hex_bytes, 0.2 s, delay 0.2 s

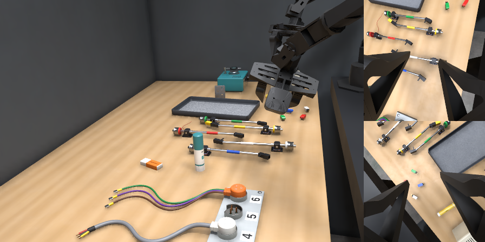R 311 233 1128, -40 85 -33, -68 -4 73, 55. L 208 283 820, -8 80 59, 91 30 -28, 50. Camera 423, -3 36 93, 100 8 0

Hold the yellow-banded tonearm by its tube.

8D18C78F586D7ED6E849A87C73493A7DA774B045D0
